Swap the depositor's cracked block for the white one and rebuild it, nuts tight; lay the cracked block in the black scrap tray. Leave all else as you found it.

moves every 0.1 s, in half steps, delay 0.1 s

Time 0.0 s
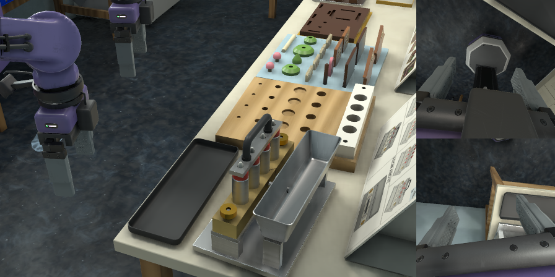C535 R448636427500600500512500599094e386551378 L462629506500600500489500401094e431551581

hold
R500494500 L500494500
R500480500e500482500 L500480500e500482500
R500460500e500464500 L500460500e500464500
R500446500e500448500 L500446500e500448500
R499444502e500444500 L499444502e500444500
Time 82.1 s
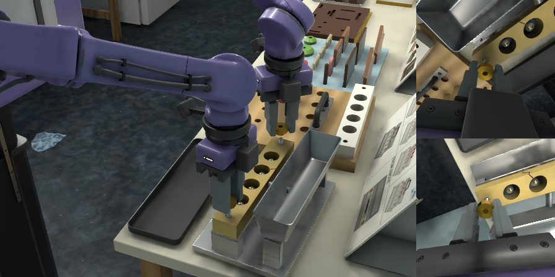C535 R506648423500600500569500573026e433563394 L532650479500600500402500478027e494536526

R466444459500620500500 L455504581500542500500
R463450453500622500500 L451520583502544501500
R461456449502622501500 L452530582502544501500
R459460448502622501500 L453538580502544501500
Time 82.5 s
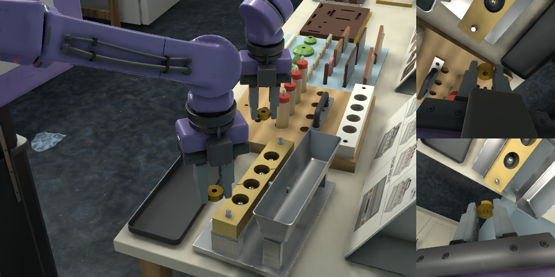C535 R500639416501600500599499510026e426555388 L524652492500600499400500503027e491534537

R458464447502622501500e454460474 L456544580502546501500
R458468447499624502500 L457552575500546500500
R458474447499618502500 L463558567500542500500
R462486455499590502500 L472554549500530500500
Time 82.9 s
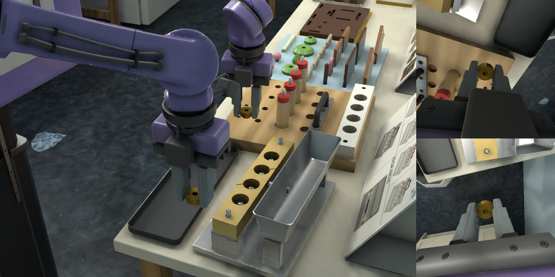C535 R493634407500600500581500442026e418549384 L516661505500600499404500529027e491535543

R471498462502554501500 L484546531
R483506476 L493528512
R493504489500508500500 L496514505
hold
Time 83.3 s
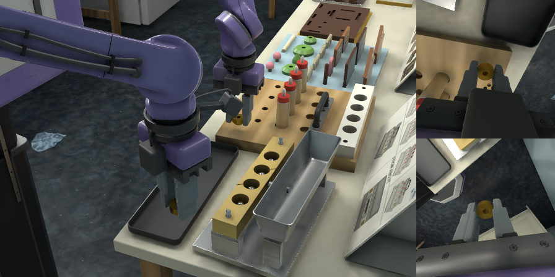C535 R489634402500600501565500424026e414548381 L514667509500600500407500536027e494537542

hold
R499498502
hold
hold
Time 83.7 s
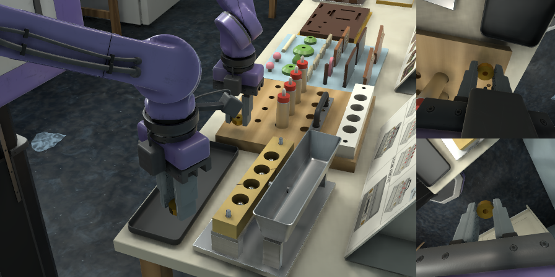C535 R489634402500600500565500424026e414547381 L514667509500600500407500536027e494537542

R500500497 L500498497
hold
hold
hold
L500512500
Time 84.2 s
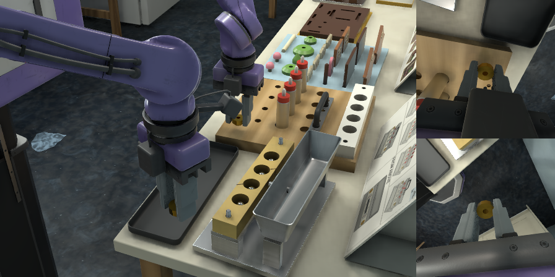C535 R489634402500600500565500424026e414547381 L514667509500600500407500536027e494537542

L500522500
L500530500e516514472
L500526500
L500516500
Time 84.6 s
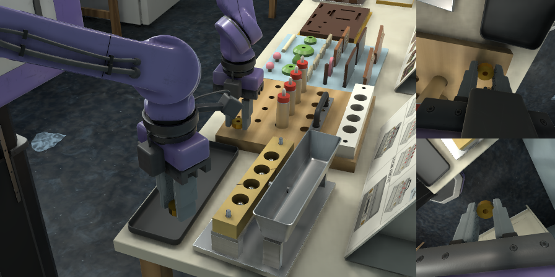C535 R489634402500600500565500424026e414547381 L514670509500600500407500536027e496539538

L500508500500500500510
hold
hold
hold
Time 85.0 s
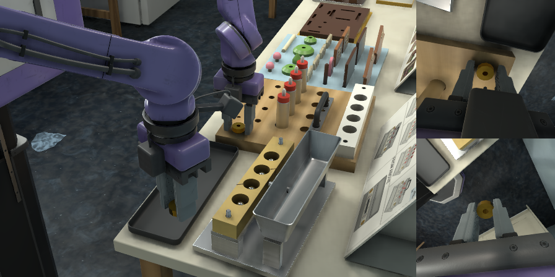C535 R489634402500600500565500424026e414547381 L514672509500600500407500536037e497540537

L500498500
L500484500
L500466497
L502442478500504500500
L507426455500504500519
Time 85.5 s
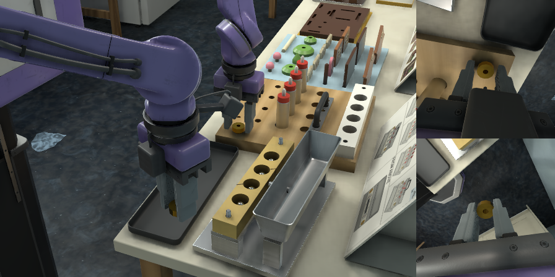C535 R489634402500600500565500424026e414547381 L514669509500600500407500536037e494537540

L513424421500508500500
L517434394500508500500
L519448375500508500500
L520462366500508500500
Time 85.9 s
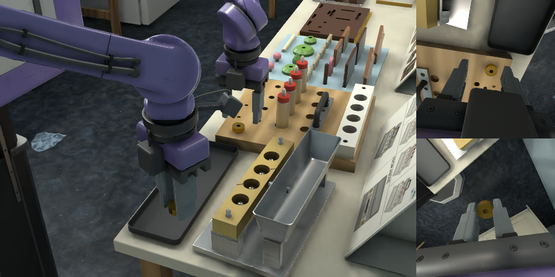C535 R489634402500600500565500424026e414547381 L516657496500600500408500540056e492534538

L522470365500506500500
L522478365500508500500
L520486366e516528411
L519496375497508500500e512532413
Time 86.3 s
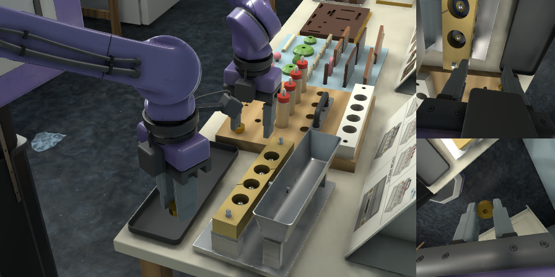C535 R489634402500600500565500424026e414547381 L520652473500600501410500544056e495538524

L515506400e510530429
L510512432e508528451
L506510466e507518475
L504506488
